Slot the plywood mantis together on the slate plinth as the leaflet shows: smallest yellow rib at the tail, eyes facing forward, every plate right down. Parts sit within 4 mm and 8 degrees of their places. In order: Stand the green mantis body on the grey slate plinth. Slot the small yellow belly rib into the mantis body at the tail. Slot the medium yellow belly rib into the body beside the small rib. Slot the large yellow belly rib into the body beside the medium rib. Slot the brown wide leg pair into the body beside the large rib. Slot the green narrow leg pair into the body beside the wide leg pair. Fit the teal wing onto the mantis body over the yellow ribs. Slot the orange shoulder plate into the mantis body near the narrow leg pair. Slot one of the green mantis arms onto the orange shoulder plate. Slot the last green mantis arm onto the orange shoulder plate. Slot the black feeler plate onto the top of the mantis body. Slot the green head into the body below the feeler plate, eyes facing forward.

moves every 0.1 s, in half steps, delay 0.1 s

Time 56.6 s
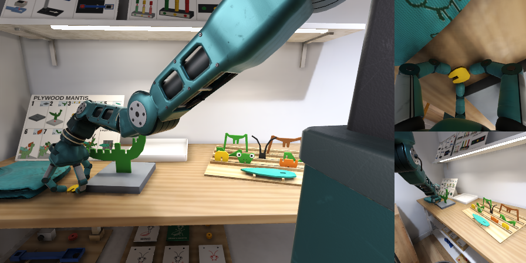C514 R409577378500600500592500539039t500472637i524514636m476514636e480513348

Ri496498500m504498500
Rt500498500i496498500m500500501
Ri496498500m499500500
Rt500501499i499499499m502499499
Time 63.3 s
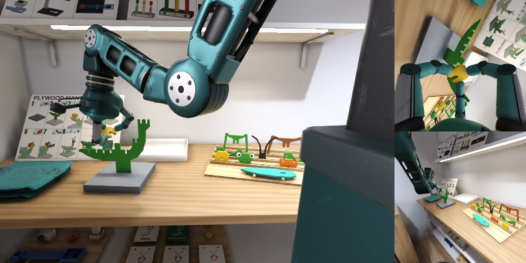C514 R438532382479578558502440580031t500474636i519511637m479512636e503500331

R500496503518466495500
R500498503517466494500
R499502501517464491500t500502500i498500499m505499498
R499504501512470492500i498500499m505499498
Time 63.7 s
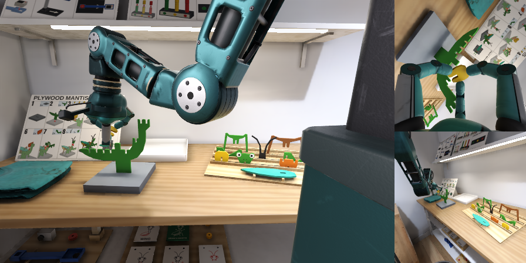C514 R438532382466572561481431570031t500474636i519511637m479512636e506502328

R499500499507484495500i498500498m505499497
R500500500t500502499i498500499m504499498
Ri498500499m504499498
R500500500500500500500i498500499m504499498
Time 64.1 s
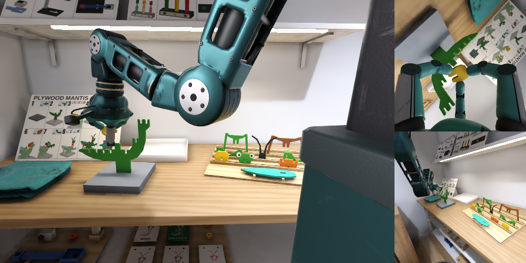C514 R437532382462570560471429564031t500474637i519511636m479512636e507503327

Ri498500499m504499498
R500502500501494499500i498500499m504499498
R499506501507482493500i498500499m504499498
R497510500511470488500i498500499m504499498
R494512500511466485500i498500499m504499498
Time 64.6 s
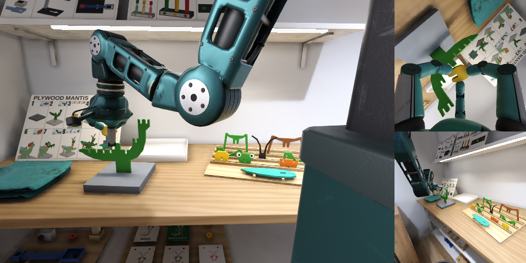C514 R437532383460570560466428561031t500474637i519511636m479512636e508503327

R494516500509466484500i498500499m504499498
R494518500508466483500i498500499m504499498
R496522499506466481500i498500499m504499498
R499524499505466480500t500502498i498500499m505499498
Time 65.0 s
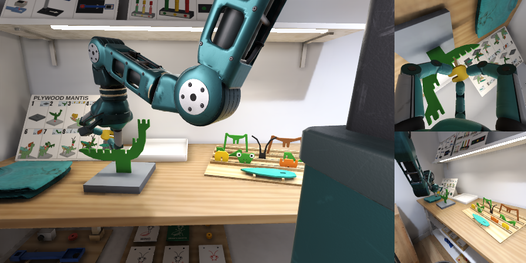C514 R436536382453571553445430545031t500474637i519511636m479512636e507503327

R499526499502466480500t500503498i497500499m505499498
R500526497501468479500i497500498m505499497
R501528499499468477500i497499498m506499497
R504530496498468476500i497499498m506499497
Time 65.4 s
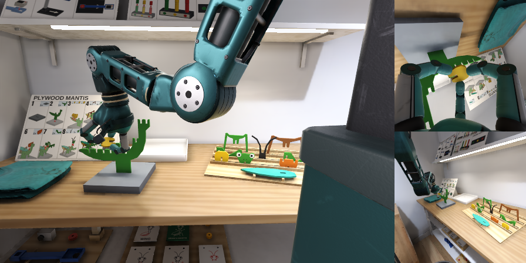C514 R436541382452576543427438528031t500474636i519511636m479512636e505502329

R504530496498468476500i497499498m506499497
R507530495495470476500i497499498m506499497
R511532494493470475500i497499499m506499497
R514532494492472476500i497499499m506499497
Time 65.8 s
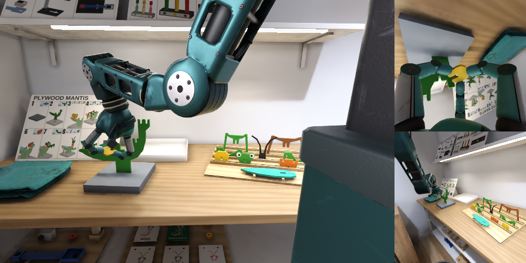C514 R437548380457585531413453511031t500474636i519511636m479512636e502500331

R518532492490472475500i497499499m506499497
R521530492489474474500i497499498m506499497
R524532489488474472500i497499498m506499497
R528532488485476472500i497499498m506499497
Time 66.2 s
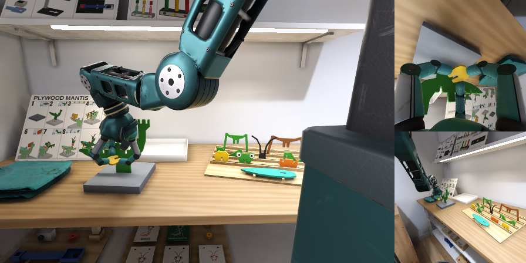C514 R441555378469594517405469495031t500474636i519511636m479512636e498497333

R531534485483480474500i497499498m506499497
R533532484483484474500i497499499m506499497
R533530484483488474500i497499499m506499497
R528522488486494479500i497499499m506499497
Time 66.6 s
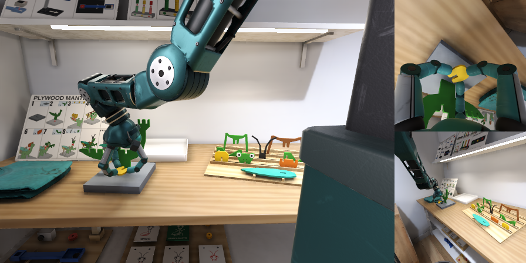C514 R447562375486599502402486483031t500474636i519511636m479512636e494494336

R518518492491498486500i497499498m506499497
R508520497494498492500i497499498m506499497
R501520501i497499498m506499497
R500512503i497499498m506499497
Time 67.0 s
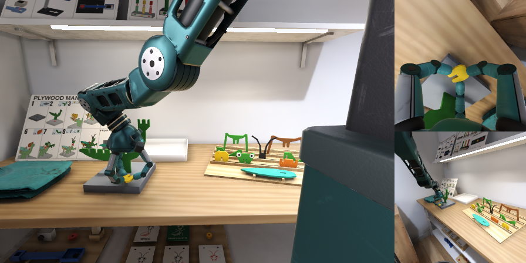C514 R452567373497600494402496480031t500474636i519511636m479512636e490490339

Ri497499499m506499497
Ri497499499m506499497
Ri497499499m506499497
R501502499t500505497i494498497m509498495
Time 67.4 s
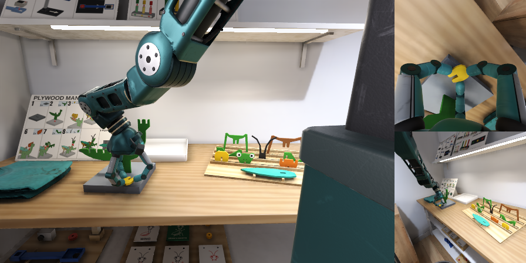C514 R452568373497600493402496480031t500474636i519511636m479512636e489488340

R501506499499502501500t500509495i490496494m513495492
R501508499496502502500t500511494i488494493m516494491
R500510500i488494493m516494491
R500510500i488494493m516494491
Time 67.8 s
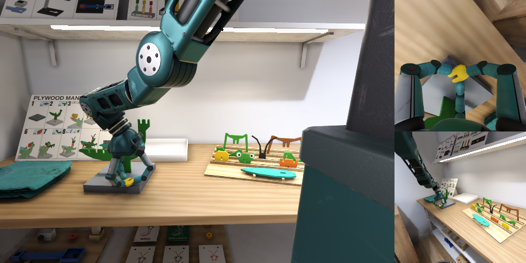C514 R452569373497600492402495481031t500474636i519511636m479512636e489488341

R500508500i488494492m516494490
Rt500507496i492497495m510496494
Rt500501499i499499499m502499499
Rt500499500i501500500m499500500
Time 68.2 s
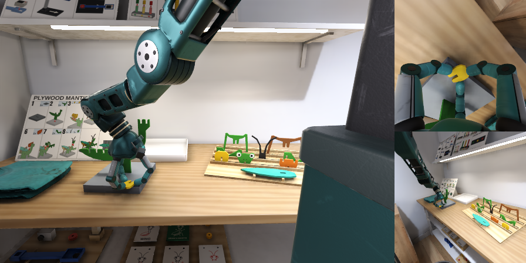C514 R452571373497600492402495481031t500474636i519511636m479512636e488487341

Rt500498500i502501500m498501500
R500498500t500497500m498501500
R500492500t500497500i503502500m497502500
R500486500t500497500i506503500m496502500
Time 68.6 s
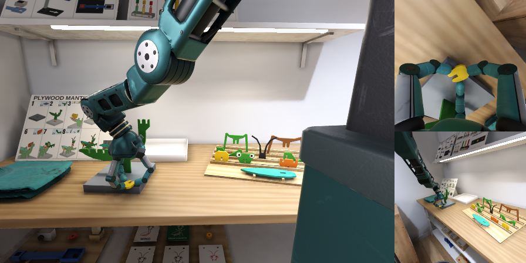C514 R452571373497600492402495481034t500472636i520512636m478513636e488487341

R500482500
R501478499
R501476499
R501480499
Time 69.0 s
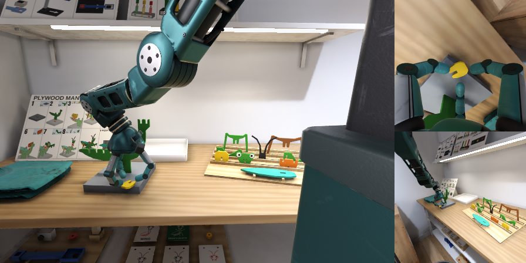C514 R452567373497600492402495481043t500470636i525515636m474515636e489489340

R500488500
Rt500501500
hold
hold
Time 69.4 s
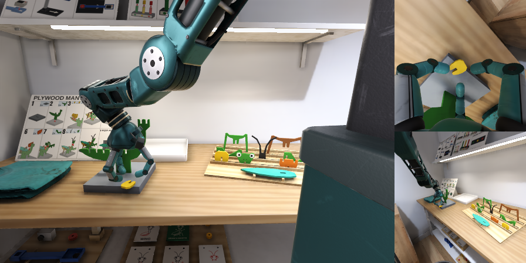C514 R452564373497600492402495481043t500470636i526515636m474515637e490490340

R492492506504500504500
R482484513509498508500
R477480517517500511500
R475480512523504510500
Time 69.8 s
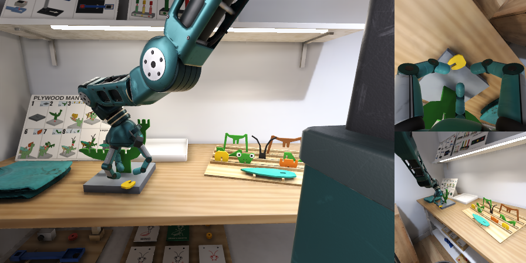C514 R449562375493600496402492480043t500470636i526515636m474515637e491490339

R478484507529510510500
R480490504530516509500
R484494499530518509500
R487494499530518509500
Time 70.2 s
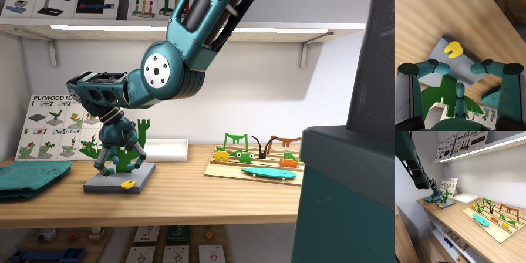C514 R445559377487598517402490486043t500470636i526515636m474515637e492494334

R490494496530518509500
R491494495530518509500
R495492493529520510500
R495490493529520513500
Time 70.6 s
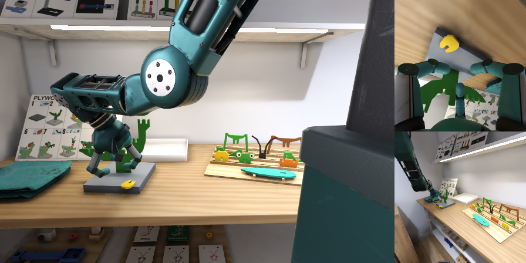C514 R443558377485591539401486496043t500470636i526515636m474515637e494496328

R498488493529518513500
R500488492529518513500
R504488490527518512500
R505490488526518513500
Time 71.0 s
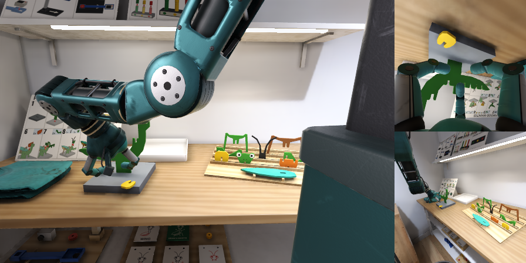C514 R442555376484579559403476506043t500470636i526515636m474515637e497499323

R508496488525516512500
R507504490522514512500
R504516493516510509500
R501526496510506507500
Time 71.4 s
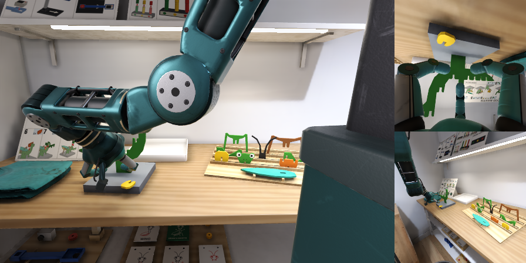C514 R444554374485567573406467512043t500470636i526515636m474515637e499501319

R501518499
R500506500501500501500
hold
hold
Rt500498502i502501502m498501502
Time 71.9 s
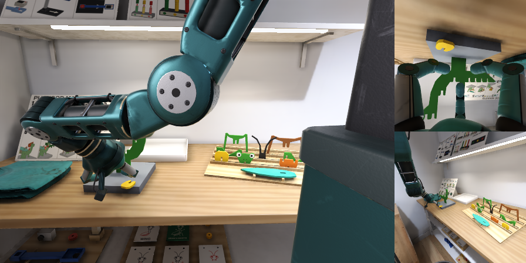C514 R444557374485564576407464512043t500470636i526515636m474515637e499501318

Rt500487511i512507511m489507511
Rt500472516i529517517m472516517
Rt500454513i538522513m462522513
Rt500465505i533519504m467519504
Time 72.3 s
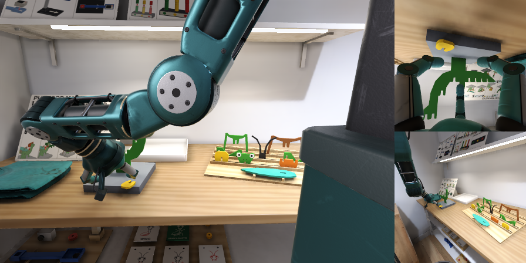C514 R444557374485564576407464512088t500449651i546527652m454526652e499501318

Rt500477499i520511499m480512499
Rt500490498
hold
hold
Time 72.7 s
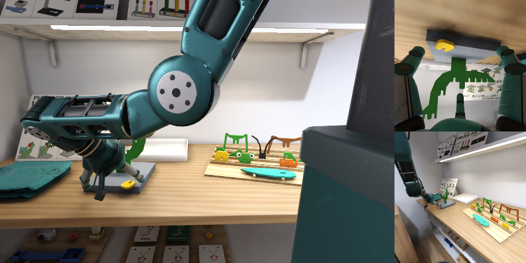C514 R444557374485564576407464512148t500417653i573542653m427542653e499501318

hold
R496476496503500500500t500511500i495497500m505497500
R487450493506496503500t500513500i490494500m510494500
R469428493510490509500t500511500i490494500m509495500
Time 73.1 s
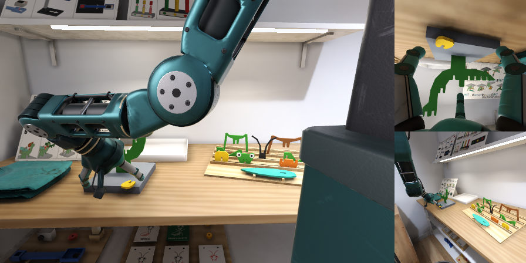C514 R443554373485563576407464511142t500423653i570540653m430540653e499501318

R453418492512486516500t500507500i491495499m509495499
R443408491512484519500t500505500i491495499m509495499
R442406490512484519500t500504500i490494500m509495500
R443402491511484521500t500505500i489494500m510494500
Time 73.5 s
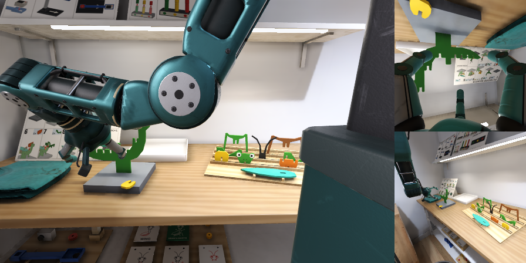C514 R433536372471554579411454499116t500433653i557533652m443533652e500501316

R444400490509486522500t500507500i489494500m511494500
R451398491509486522500t500508500i490494500m510494500
R456396492509488522500t500508500i489494500m510494500
R462394494509490522500t500508500i490494500m510494500
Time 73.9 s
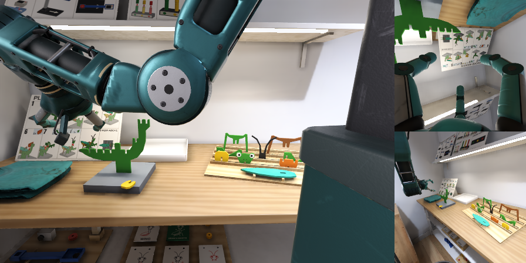C514 R422515370455544578420441487091t500441653i544525652m455526652e496500315

R467392497508490524500t500508500i490494500m510494500
R476390500509492522500t500508500i490494500m510494500
R485388502509492522500t500511500i490494500m510494500
R496388504509494522500t500512500i490494500m511494500
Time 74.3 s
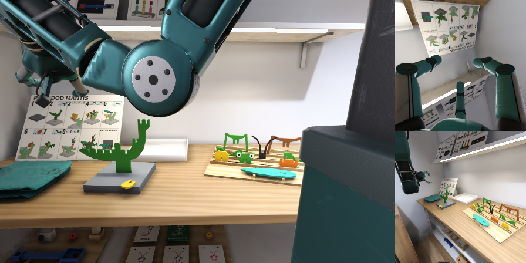C514 R415492369444531577431431478065t500452653i531518652m467519653e492497315

R506390508511496524500t500512500i490494500m511494500
R513396509512498522500t500512500i490494500m511494500
R519408509512500519500t500513500i495497500m505497500
R521428506509500517500t500513500i496498500m504497500
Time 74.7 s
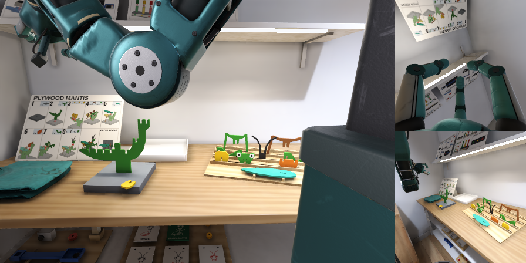C514 R416470371438516577444423471036t500468653i520511653m480512653e488495315

R521452503506502514500t500502499i497498499m503498499
R517486496t500505497i490494495m511494495
R510520493499504501500t500505500i499500500m501500500
R502550489496504496500t500506499i495497498m505497498
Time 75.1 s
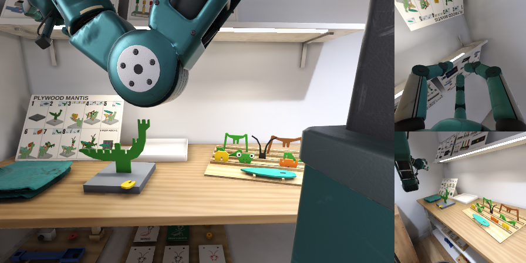C514 R420462371438509578449420469019t500477651i513507650m487508650e487494316

R498574485494504492500t500510497i490494495m510494495
R498594482492504488500t500500501i504502502m497502502
R499606480491506483500m493504503
R505610480491506483500
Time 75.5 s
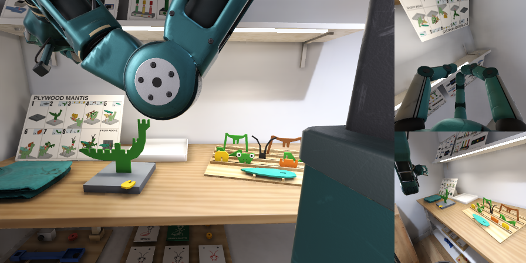C514 R420478368441516579443422474012t500483651i511506650m489506650e493498313

R510610480491506483500
R518612481492506482500
R522610482492508482500
R529608483494508483500
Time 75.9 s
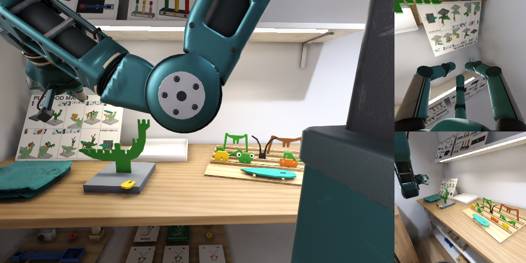C514 R423502364448528581433428481023t500480653i517510653m483510652e499502311

R535606483495508482500
R542606484495510482500
R548602487496510483500
R555600488498512482500
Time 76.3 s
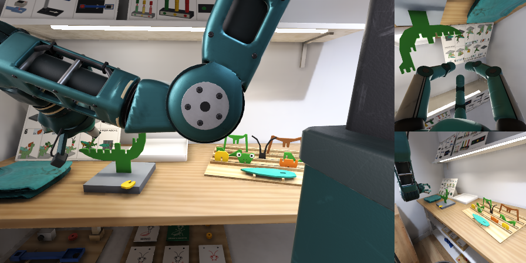C514 R430524360458536583424437489023t500480653i517510653m483510652e505504310

R559598489499512480500
R563594493499514480500
R565592497501516482500
R558592502502514486500
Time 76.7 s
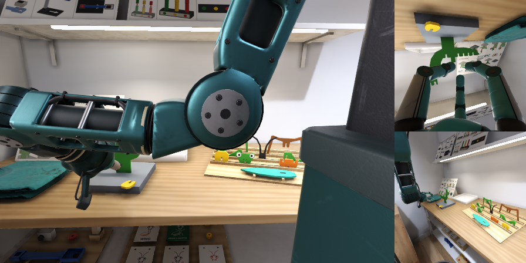C514 R443544358471541587415447496023t500480653i517510653m483510652e511506309

R545592504502510489500
R532590510501510493500
R522582512501510496500
R515566514499508499500
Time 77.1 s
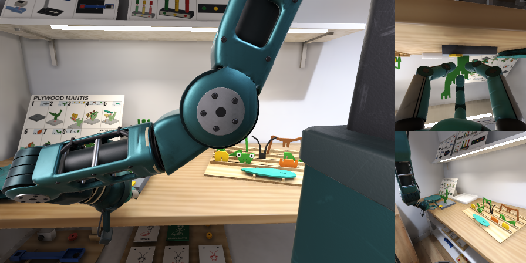C514 R452563360481540590412453502023t500480653i517510653m483510652e509506309

R512548511499506499500
R507524507
R503508503499502499500
hold
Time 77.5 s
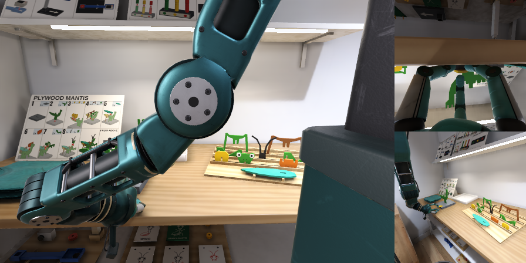C514 R454571362484540590412454505023t500480653i517510653m483510652e502503310

hold
R498500511499500499500
R495498523
R494498530499500499500i501500500
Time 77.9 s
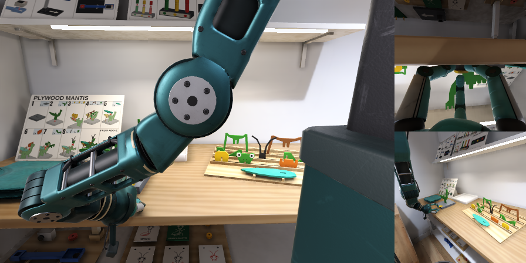C514 R454571363485541590411454506023t500480653i517510653m483510652e502503310

R495498526
R497498519
R498498511
R497500506
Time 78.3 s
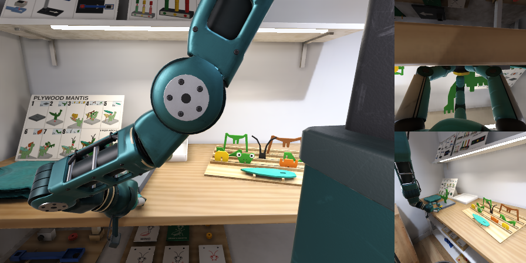C514 R453571368485542590411455506023t500480653i517510653m483510652e501502312

hold
R500500500
Rt500503500i497498500m502499500
Rt500505500i495497500m504498500
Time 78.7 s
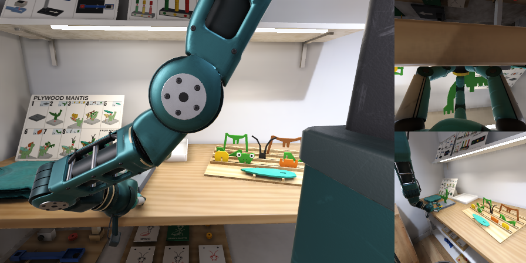C514 R453571368485541590411455506023t500480653i517510653m483510652e500502313

Rt500505500
Rt500505500i495497500m499500500
Rt500505500i495497500
Rt500505500i495497500
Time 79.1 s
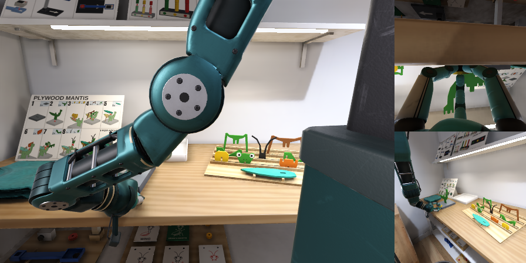C514 R453571368485541590411455506013t500487653i512507653m484509653e500502313

Rt500505500i495497500
Rt500505500i495497500
Rt500502500i498499499m501499500
Rt500506497i492495495m509495497
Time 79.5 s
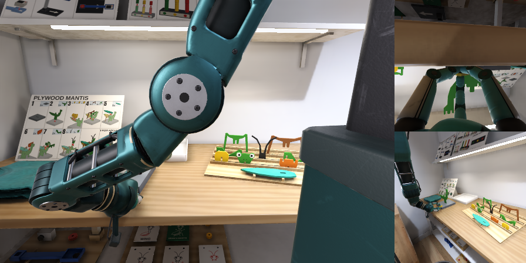C514 R453571368485541590411455506007t500492653i507504654m483510653e500502313

Rt500510494i487493491m513492493
Rt500508495i489494493m511494495
R500498500t500509495i488493492m512493494
R500492500t500511494i486492491m513492493
R500486500i485491490m515492492
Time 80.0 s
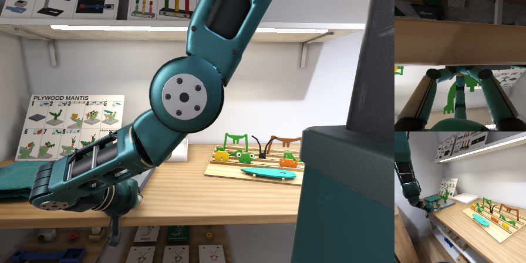C514 R453571368485541590411455506004t500493652i506503652m486508652e501502313

R500474500
R500466500t500511494
R501460499499504504500
R499458499496508510500
